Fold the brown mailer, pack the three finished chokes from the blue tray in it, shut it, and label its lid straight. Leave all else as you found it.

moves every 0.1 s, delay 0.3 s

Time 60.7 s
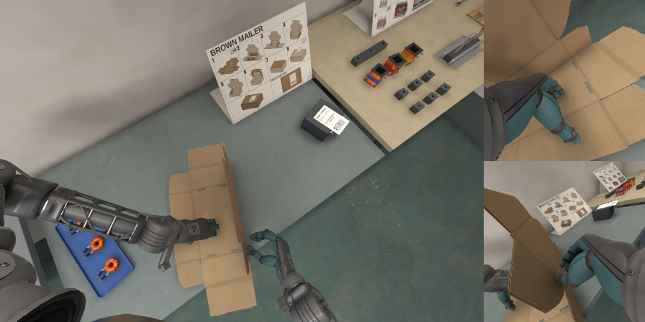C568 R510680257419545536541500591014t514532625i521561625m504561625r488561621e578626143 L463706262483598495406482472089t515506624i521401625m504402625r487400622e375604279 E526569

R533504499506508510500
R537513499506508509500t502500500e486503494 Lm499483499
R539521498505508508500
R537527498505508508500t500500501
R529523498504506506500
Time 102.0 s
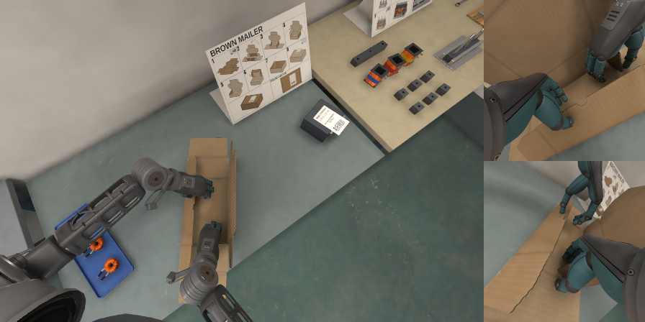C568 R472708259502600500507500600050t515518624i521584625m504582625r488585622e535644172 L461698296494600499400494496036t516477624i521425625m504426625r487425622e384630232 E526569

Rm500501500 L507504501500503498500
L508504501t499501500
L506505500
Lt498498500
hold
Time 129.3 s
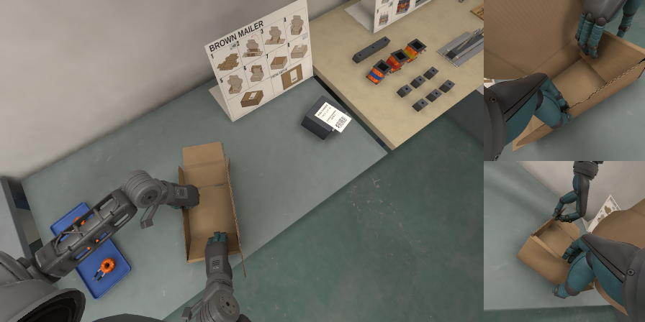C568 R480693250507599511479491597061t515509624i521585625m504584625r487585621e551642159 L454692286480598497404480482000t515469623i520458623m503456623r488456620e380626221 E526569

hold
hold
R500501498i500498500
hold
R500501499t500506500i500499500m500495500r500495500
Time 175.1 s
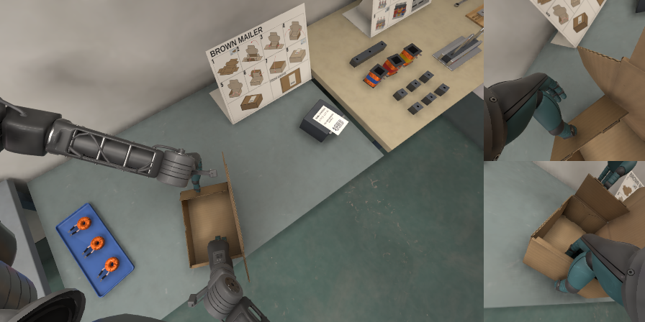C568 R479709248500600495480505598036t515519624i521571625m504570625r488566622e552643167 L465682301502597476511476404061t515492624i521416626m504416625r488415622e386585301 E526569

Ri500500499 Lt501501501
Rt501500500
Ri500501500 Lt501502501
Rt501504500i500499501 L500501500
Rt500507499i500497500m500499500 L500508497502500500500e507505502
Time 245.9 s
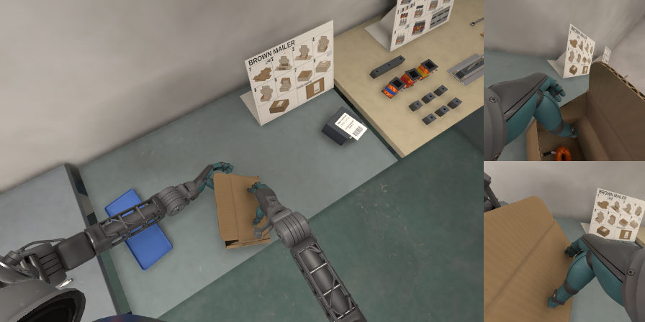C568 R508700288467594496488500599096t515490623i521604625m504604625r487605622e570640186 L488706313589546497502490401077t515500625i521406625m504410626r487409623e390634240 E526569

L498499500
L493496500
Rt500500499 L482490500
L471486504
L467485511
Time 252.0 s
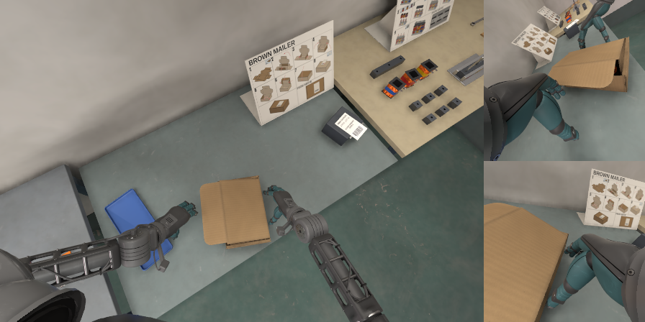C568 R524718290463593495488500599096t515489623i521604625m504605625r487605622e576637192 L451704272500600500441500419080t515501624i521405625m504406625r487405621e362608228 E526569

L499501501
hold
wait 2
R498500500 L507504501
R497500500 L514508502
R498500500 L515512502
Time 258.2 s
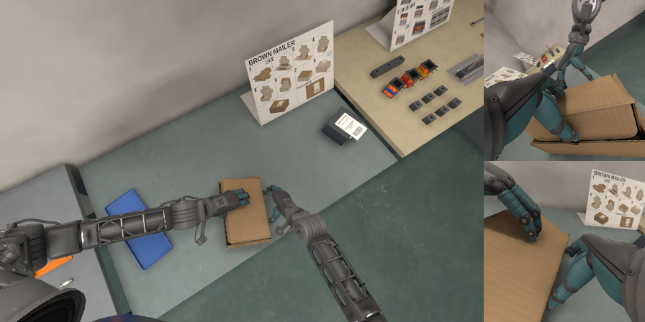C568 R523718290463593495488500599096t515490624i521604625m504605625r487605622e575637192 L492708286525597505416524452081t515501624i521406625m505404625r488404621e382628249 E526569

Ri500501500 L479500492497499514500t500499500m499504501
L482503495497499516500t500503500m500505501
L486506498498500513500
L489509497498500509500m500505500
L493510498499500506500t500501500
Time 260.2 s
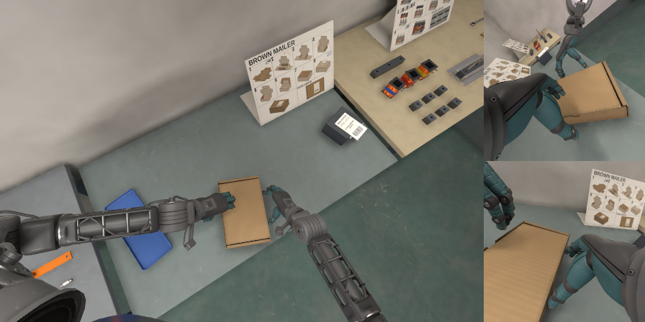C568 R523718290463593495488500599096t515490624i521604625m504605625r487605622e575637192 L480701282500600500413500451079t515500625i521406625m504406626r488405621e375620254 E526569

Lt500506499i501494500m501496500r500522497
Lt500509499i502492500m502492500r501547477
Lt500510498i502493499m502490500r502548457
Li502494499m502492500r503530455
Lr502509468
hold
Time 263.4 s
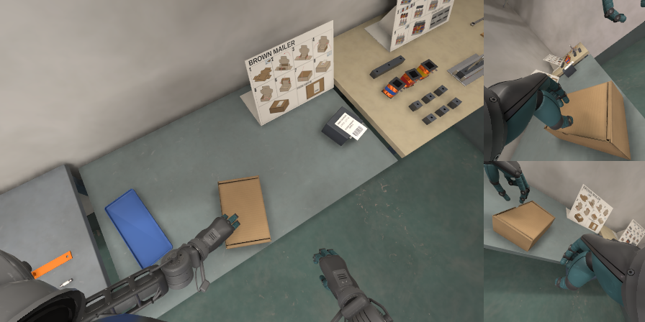C568 R556688239500600500484500599030t515524625i521569625m504569625r487570622e603602144 L489698270519593532431536437029t515475625i523431626m506431626r490460566e389625202 E526569

L520508478496509495500e505504501
L526508470495512493500e507505500
L531506465494514490500e509506501
L534503462494514487500e510507502
L536499460496514484500
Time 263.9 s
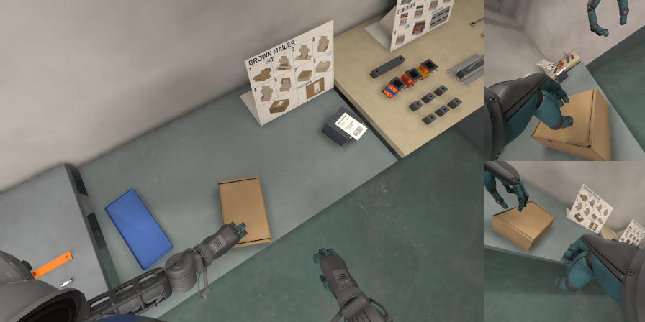C568 R556688239500600500484500599030t515524624i521569625m504569625r487570622e603602144 L499702258532592521425538446029t515475625i523431626m506431626r490460566e391627203 E526569

L537494460497513481500e513508503
L536488463499510478500e514509504
L533484469500506477500e515509504
L529481477502500476500e516510504
L524480484503495477500e517509504
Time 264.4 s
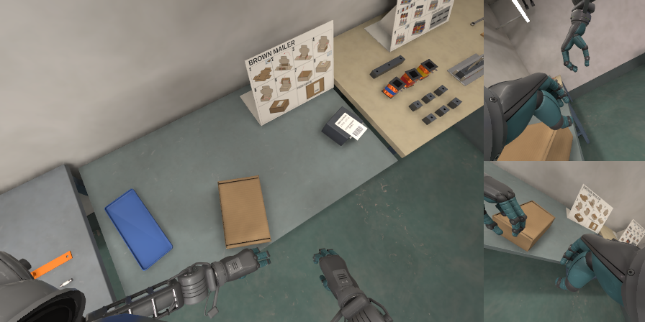C568 R556688239500600500484500599030t515524624i521569625m504569625r487570622e603602144 L518699239560580507429557459029t515475625i523431626m506431626r490460566e397631203 E526569

L517482493504490479500e518509504
L509485501505485482500e518508504
L502491508506480486500e518508504
L495498513506476491500e518507504
L489504516505474496500e518507504
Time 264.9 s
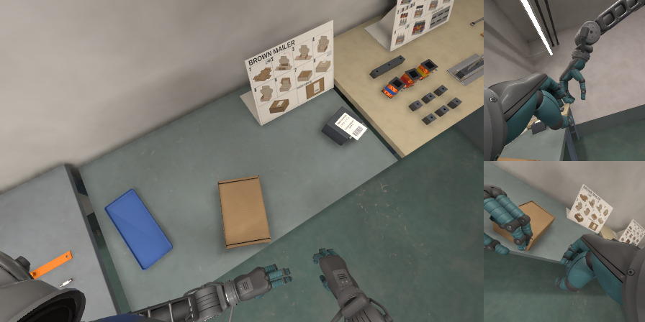C568 R556688239500600500484500599030t515524624i521569625m504569625r487570622e603602144 L530688233584550521462582458029t515475625i523431626m506431626r490460566e406635205 E526569

L483510517505473500500e517505504
L479514516504473504500e516505504
L477516513503474508500e515504503
L476517510502476510500e513503502
L475516508502479511500e512502502
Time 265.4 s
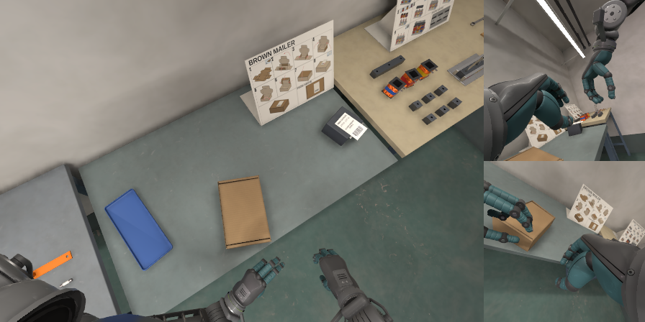C568 R556688239500600500484500599030t515524624i521569625m504569625r487570622e603602144 L522691242567541561487588455029t515475625i523431626m506431626r490460566e416638207 E526569

L477514506501482510500e510502502
L480512504500485509500e508501502
L485509502500489508500e506501501
L491506501500493506500e504501500
L496503500e502501500
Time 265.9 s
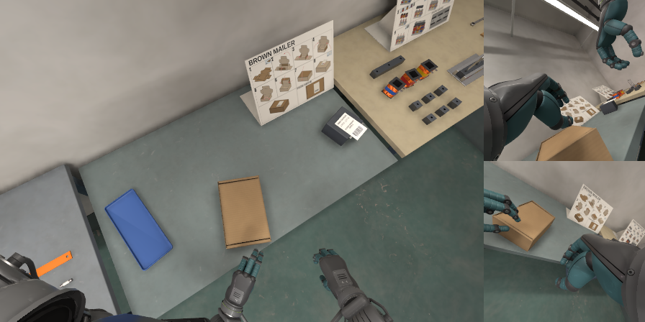C568 R556688239500600500484500599030t515524624i521569625m504569625r487570622e603602144 L509699247533549581487587453029t515475625i523431626m506431626r490460566e421640209 E526569

L499501500500499501500
L499500500
hold
hold
B501500501
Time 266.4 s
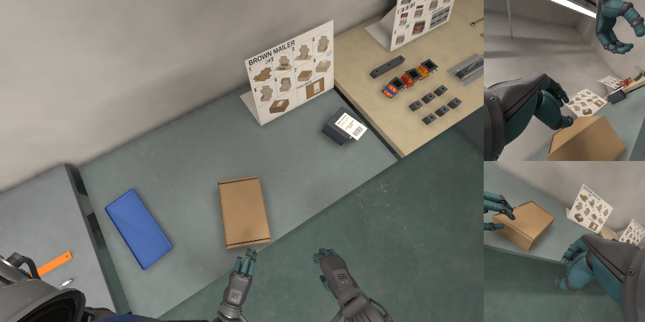C568 R556688239500600500484500599030t515524624i521569625m504569625r487570622e603602144 L506701247525550583485587452029t515475625i523431626m506431626r490460566e422640209 E526569

B503498503
B506495506
B511493510
B515491514
B518487518
B522484522
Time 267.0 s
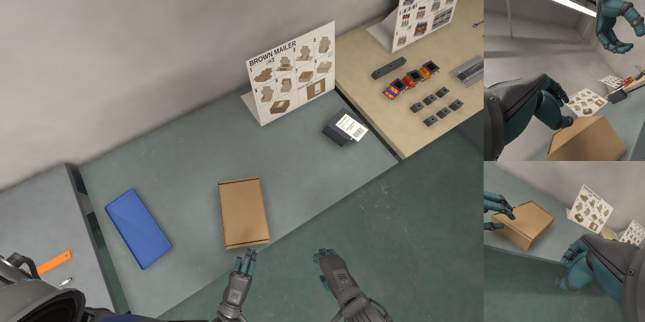C568 R556688239500600500484500599030t515524624i521569625m504569625r487570622e603602144 L506701247525550583485587452029t515475625i523431626m506431626r490460566e422640209 E526569

B526482525
B529479528
B532475531
B535472534
B538468537
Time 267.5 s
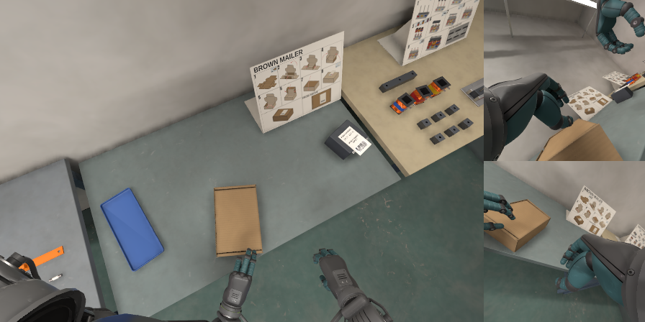C568 R556688239500600500484500599030t515524624i521569625m504569625r487570622e603602144 L506701247525550583485587452029t515475625i523431626m506431626r490460566e422640209 E526569

B540465539
B542461542
B543457544
B544453546
B544450548
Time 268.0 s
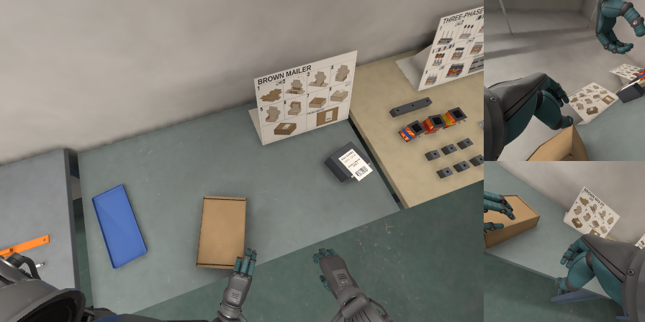C568 R556688239500600500484500599030t515524624i521569625m504569625r487570622e599602141 L506701247525550583485587452029t515475625i523431626m506431626r490460566e419640209 E526569

B544446550
B544443551
B543439552
B541436552
B540434553
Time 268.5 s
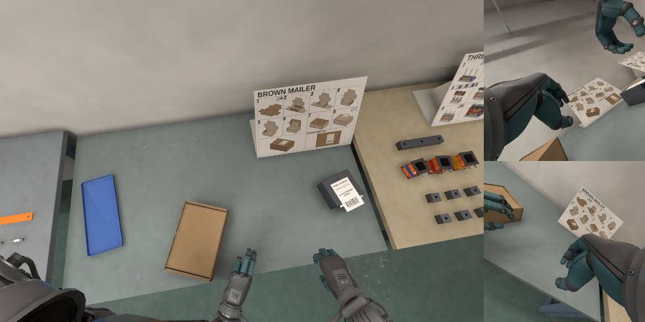C568 R556688239500600500484500599030t515524624i521569625m504569625r487570622e603602144 L506701247525550583485587452029t515475625i523431626m506431626r490460566e422640209 E526569

B537433553
B534432553
B531431553
B528430552
B525430551
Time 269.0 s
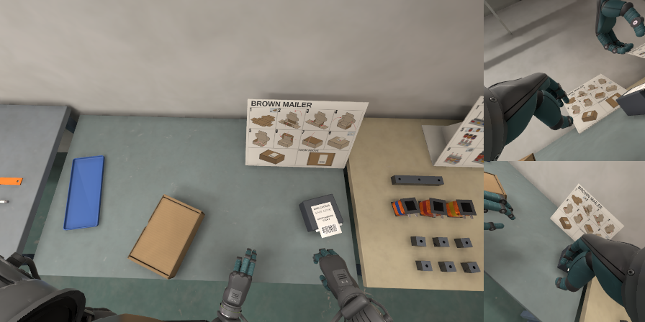C568 R556688239500600500484500599030t515524624i521569625m504569625r487570622e603602144 L506701247525550583485587452029t515475625i523431626m506431626r490460566e422640209 E526569

B522432550
B518434549
B515436547
B512438545
B510441543
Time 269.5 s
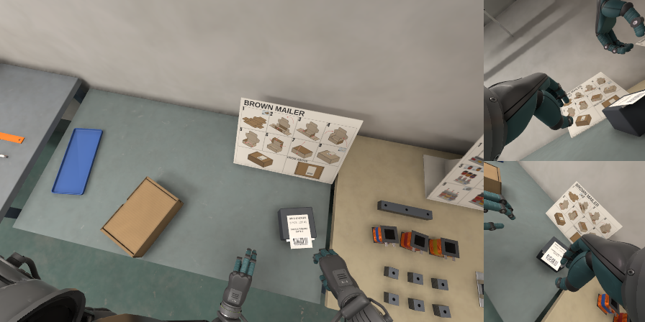C568 R556688239500600500484500599030t515524624i521569625m504569625r487570622e599602143 L506701247525550583485587452029t515475625i523431626m506431626r490460566e419640211 E526569

R499500500 B507445541
B505449538
B503453536
B502457533
B501461530
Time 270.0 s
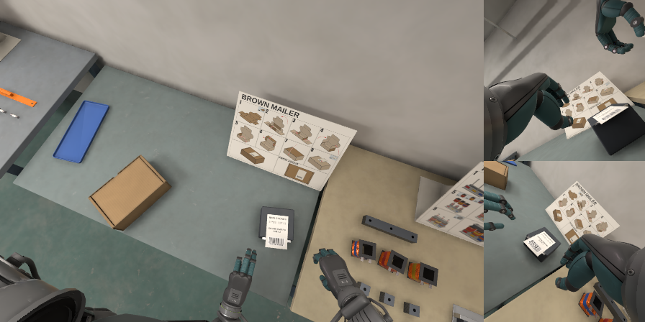C568 R556688239500600500484500599030t515524624i521569625m504569625r487570622e603602144 L506701247525550583485587452029t515475625i523431626m506431626r490460566e422640209 E526569

B500466526
B499471523
B498476519
B498480516
B499484512
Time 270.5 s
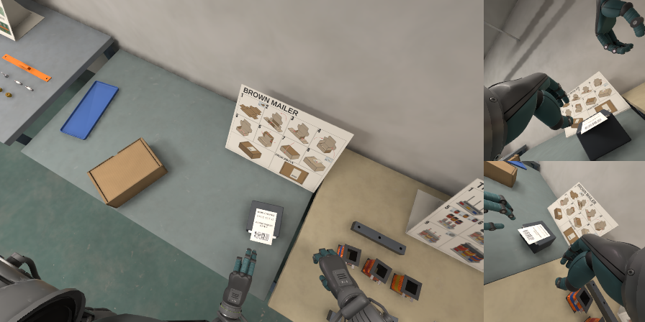C568 R556688239500600500484500599030t515524624i521569625m504569625r487570622e602602144 L506701247525550583485587452029t515475625i523431626m506431626r490460566e421640210 E526569

B500489508
B500494505
hold
hold
hold
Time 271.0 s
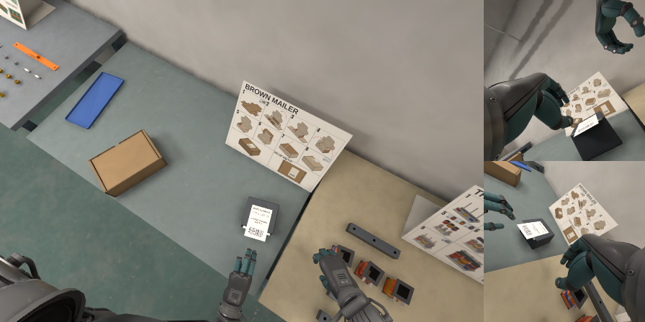C568 R556688239500600500484500599030t515524624i521569625m504569625r487570622e603602144 L506701247525550583486587452029t515475625i523431626m506431626r490460566e422640209 E526569

hold
hold
L502515507
L505530514e529507516
L507535518500499500500e540508525
L507532519e543505526
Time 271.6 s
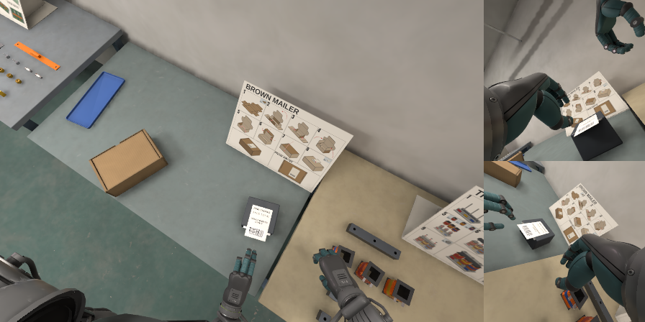C568 R556688239500600500484500599030t515524624i521569625m504569625r487570622e603602144 L506701247525550583485587452029t515475625i523431626m506431626r490460566e424640209 E526569

L506523520e535502522
L506513521e522501518
L505506521e509502516
L505502518e503503514
L503500511500500501500e500502509
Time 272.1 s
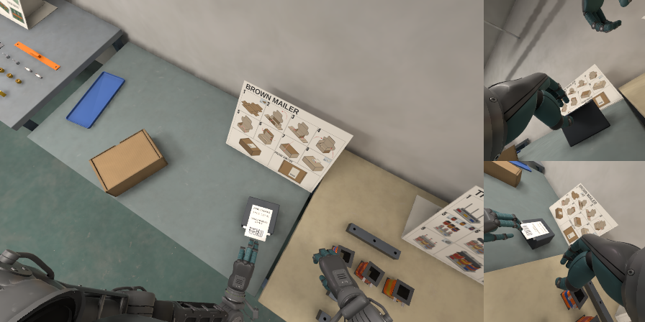C568 R556688239500600500484500599030t515524624i521569625m504569625r487570622e603602144 L509717257525549583486587453029t515475625i523431626m506431626r490460566e443643221 E526569

Le500501503
L500500500500500500500
hold
hold
Lt500494500i500505500m500506500
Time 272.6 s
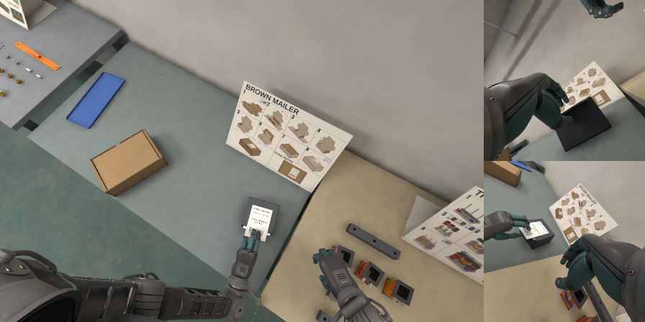C568 R556688239500600500484500599030t515524624i521569625m504569625r487570622e603602144 L511718263524550583485587453029t515475625i523431626m506431626r490460566e443643225 E526569

hold
Lt500494500i500506500m500506500
Lt500495500i500506500m500506500
Lt500495500i500506500m500506500
Lt500495500i500506500m500506500
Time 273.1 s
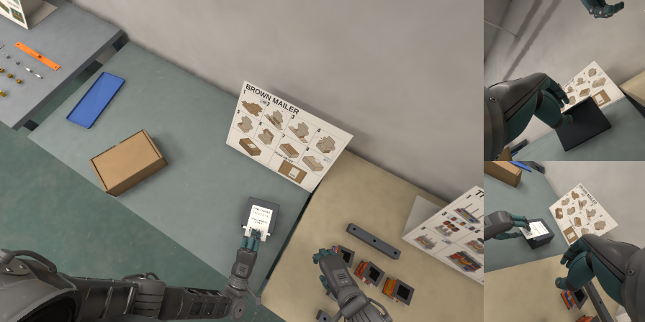C568 R556688239500600500484500599030t515524624i521569625m504569625r487570622e603602144 L511718263524550583486587453020t515470625i523435626m506436626r490460566e443643225 E526569

Lt500495500i500506500m500506500
Lt500495500i500506500m500506500
Lt500495500i500506500m500506499
Lt500494500i500505500m500501499
Lt500495498i500503498m500504497
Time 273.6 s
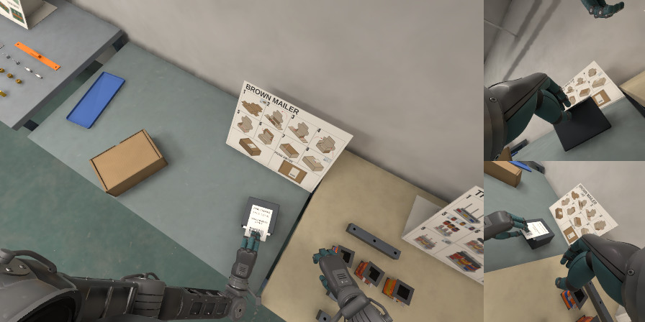C568 R556688239500600500484500599030t515524624i521569625m504569625r487570622e603602144 L511718263524550583486587453003t515463625i523444626m506445626r490460566e443643225 E526569

Lt501490496i499505497m500506496r500500498
Lt502485494i498508496m500509496r500500497
hold
Lr500500497
Lr500500497
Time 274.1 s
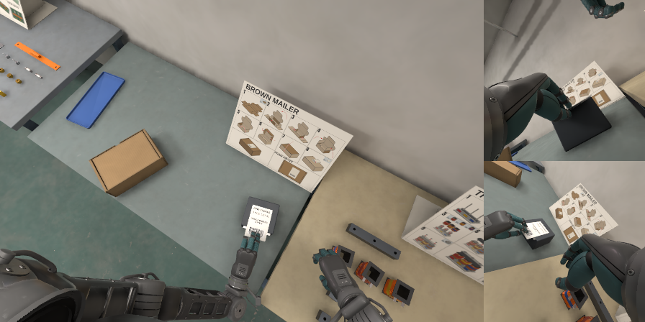C568 R556688239500600500484500599030t515524624i521569625m504569625r487570622e603602144 L511717263524549584486587453000t515461624i524446625m506446625r490460565e443643225 E526569

hold
Lr500500497
hold
Lr500499497
hold
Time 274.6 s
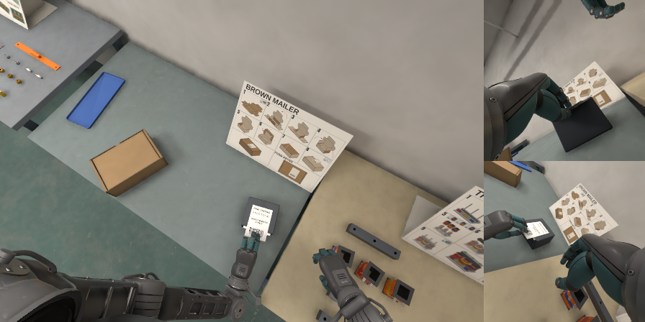C568 R556688239500600500484500599030t515524624i521569625m504569625r487570622e603602144 L511717263524549584486587453000t516460624i524446626m507446626r490460560e444643225 E526569

hold
Lr500499499
L501500499
L500495496
L498488492t501488495r499499499e477504501
L497479486e467504501
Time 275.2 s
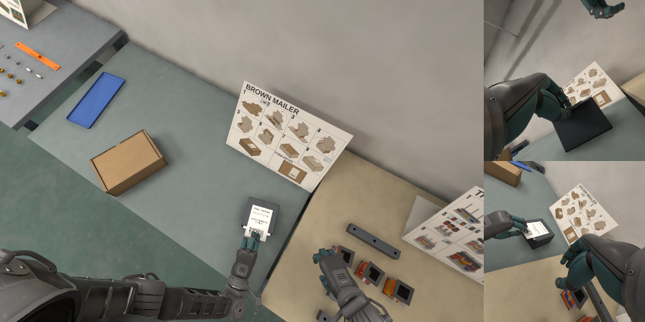C568 R556688239500600500484500599030t515524624i521569625m504569625r487570622e603602144 L511717263524549584486587453000t515459624i524446625m507446626r490458557e443643225 E526569

L495470481
L495463484
R497500501500499500500 L494460487501501500500
R481502501498496499500 L489460488501507499500
R463504502496492498500 L483464491500514499500e445492520
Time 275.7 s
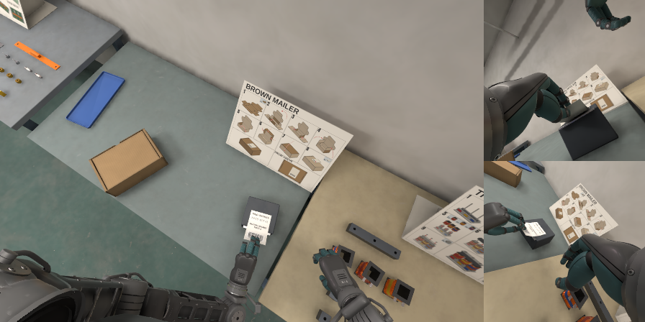C568 R556688239500600500484500599030t515524624i521569625m504569625r487570622e603602144 L509704257524550583485586452000t515459623i524448625m507448625r489457556e427644225 E526569

R452505504496490498500 L476474500500522500500
R453504504496489498500 L474484506500527499500
R454504503495489499500 L475493509500529499500
R454504502495489499500 L476497510500529499500
R454504503495489498500 L476499512499529499500
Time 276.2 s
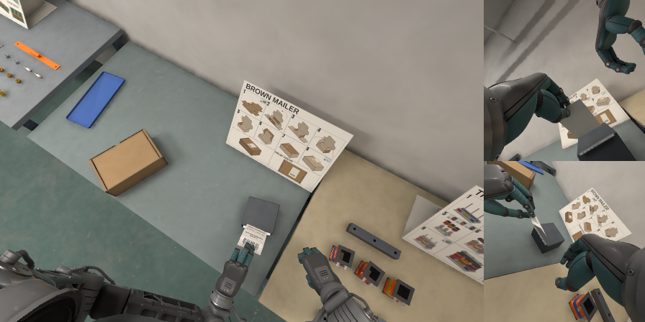C568 R539689240503600495471506595030t515524624i521569625m504569625r487570622e596615148 L501689254547551572473586457000t515459623i524448625m507448625r489457556e399639237 E526569

R453504503496489498500 L476499512499528499500e473469549
R453504503496490498500 L476499512499528499500
R454505502495490499500 L477499512499529499500
R454505502495490499500 L477499512499529499500
R457504503496490499500 L478499513499529499500
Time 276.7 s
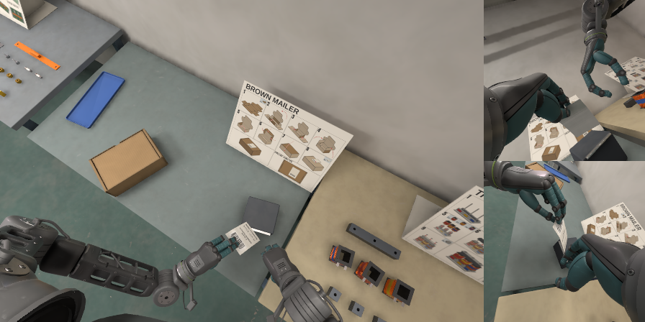C568 R514692241508599488453515587030t515524624i521569625m504569625r487570622e582631158 L489688258577551538456586475000t515459623i524448625m507448625r489457556e381623261 E526569

R472502501497493499500 L479499512498529499500
L479500512498528500500
R500500500500500500500 L480500512499528499500
L480500512499529499500e513488526
R500500500 L480499512498529500500
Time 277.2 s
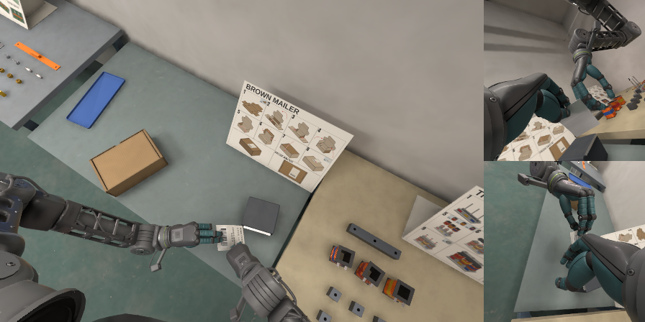C568 R497693241512598483442521579030t515524624i521569625m504569625r487570622e570639167 L478687262586550494450586497000t515459623i524448625m507448625r489457556e378610278 E526569

L482499511498527500500
L489500506499518500500
hold
hold
hold
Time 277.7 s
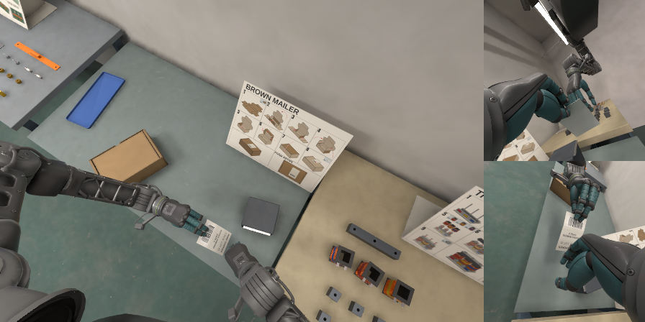C568 R497693241512598483442521579030t515524624i521569625m504569625r487570622e570639167 L468687266576549457454587517000t515459623i524448625m507448625r489457556e384606288 E526569

Lt502489496
hold
B500502499
B500507497
B501515495
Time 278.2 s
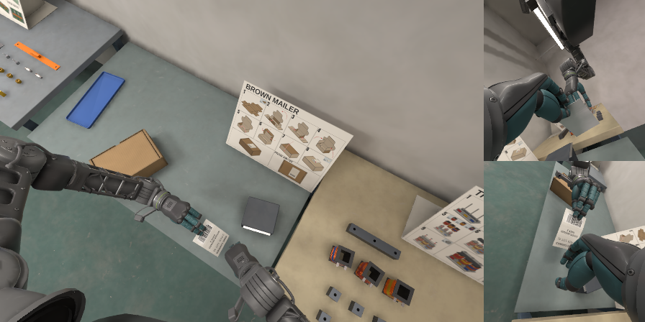C568 R497693241512598483442521579030t515524624i521569625m504569625r487570622e570639167 L468687266574549455454587519000t515459623i524448625m507448625r489457556e385606289 E526569

B503523492
B504531489
B503539486
B503545483
B504551481
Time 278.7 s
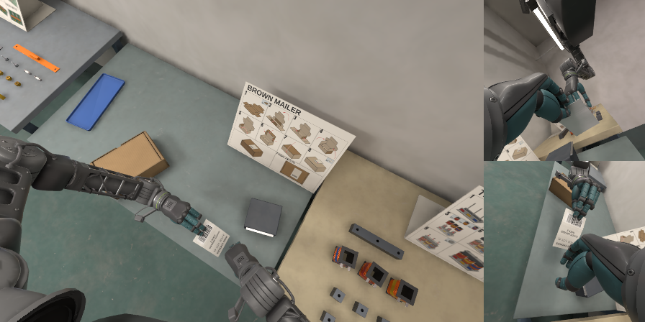C568 R498693241512598483442521579030t515524624i521569625m504569625r487570622e570639167 L468687266575549455454587519000t515459623i524448625m507448625r489457556e385606289 E526569

B504557479
B503562477
B502566476
B501569475
B499572474
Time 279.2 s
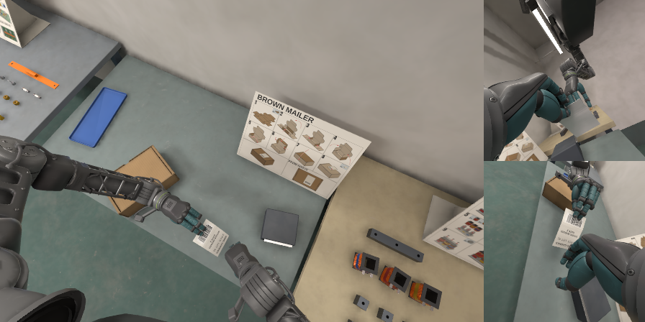C568 R498693241512598483442521579030t515524624i521569625m504569625r487570622e567639168 L468687266575549455454587519000t515459623i524448625m507448625r489457556e383606291 E526569

B498573473
B497573473
B496572473
B494571474
B493569475
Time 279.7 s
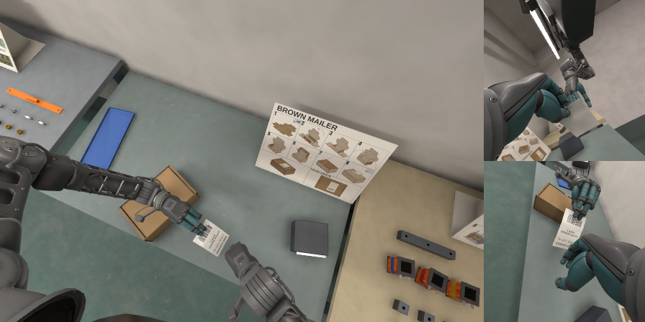C568 R497693241512598483442521579030t515524624i521569625m504569625r487570622e567639168 L468687266574549455454587518000t515459623i524448625m507448625r489457556e382606291 E526569

B492565476
B491560478
B491555480
B492550482
B492544483
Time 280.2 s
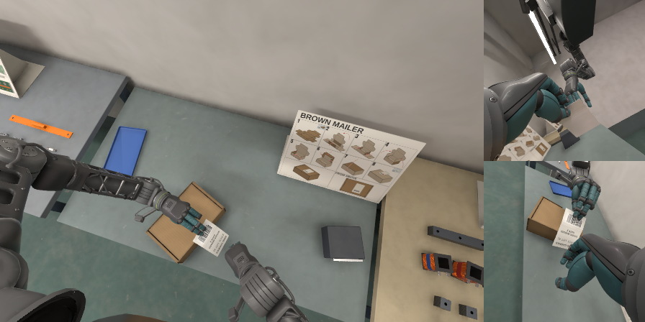C568 R497693242512598483442521579030t515524624i521569625m504569625r487570622e567639167 L468687267574549455454587519000t515459623i524448625m507448625r489457556e383606290 E526569

B492537486
B493529489
B495521492
B497514495
hold
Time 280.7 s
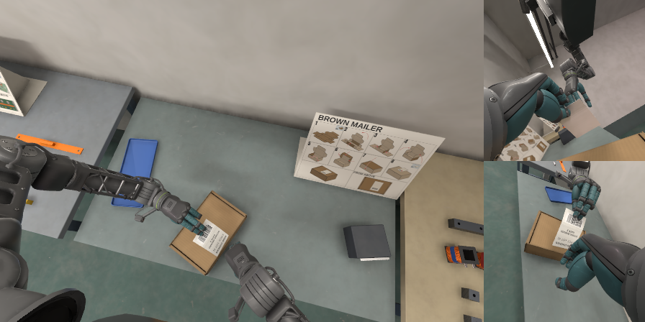C568 R497693241512598483442521579030t515524624i521569625m504569625r487570622e569639167 L468687266574549455454587519000t515459623i524448625m507448625r489457556e384606289 E526569

hold
hold
hold
hold
hold
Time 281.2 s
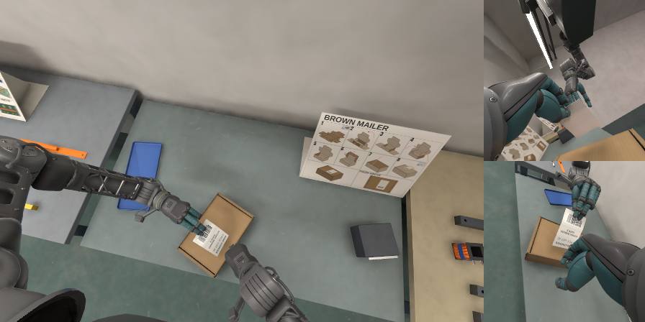C568 R498693241512598483442521579030t515524624i521569625m504569625r487570622e571639167 L468687266575549455454587519000t515459623i524448625m507448625r489457556e385606289 E526569

hold
R488507509500499500500 L499513503498502493500
R477513518500498500500 L498525505495504487500
R475516521 L500529505494504485500
R479516517500499500500 L500528505495504486500
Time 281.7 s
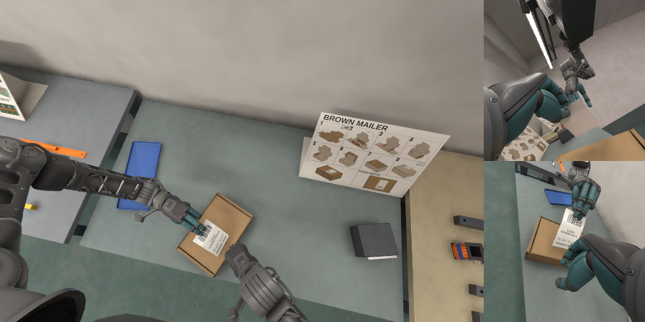C568 R497694242512598483442521579030t515524624i521569625m504569625r487570622e569639168 L468687266575548454455587518000t515459623i524448625m507448625r489457556e387609288 E526569

R485519511500499500500 L500524502497503490500
R491521507 L501518500
R495522503 L500511500
R496520502 L500505500
R498517501
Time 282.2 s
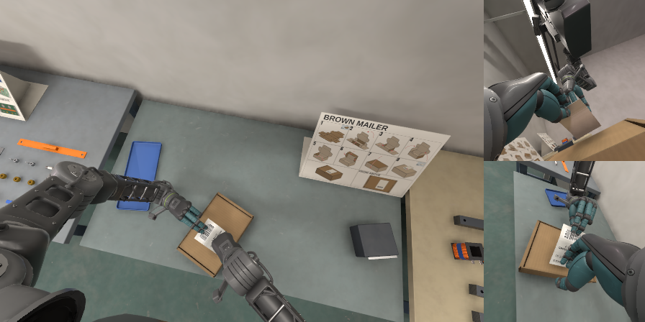C568 R486704250513598483440521577030t515524624i521570625m504569625r487570622e559643177 L467701268580526446477596513000t515459623i524448625m507448625r489457556e409629280 E526569

R499513501
R500508500
hold
Ri500503501
hold
